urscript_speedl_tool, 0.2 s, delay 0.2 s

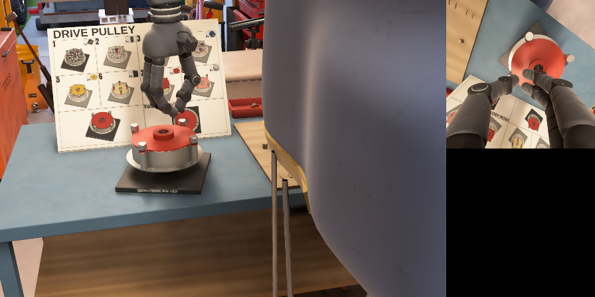R -112 387 1070, 2 100 0, -78 2 -62, 4, tips 0 -14 177, 15 13 178, -15 13 178. Camera 534, -1 42 91, 100 2 0

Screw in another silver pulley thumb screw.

speedl(in_tool([0.000, 0.045, 0.000, 0.04, -0.04, -1.83]), a=5)
rq_move(247)
set_thumb([0.000, 0.000, 0.000])
set_index([0.000, 0.000, 0.000])
set_middle([0.000, 0.000, 0.000])
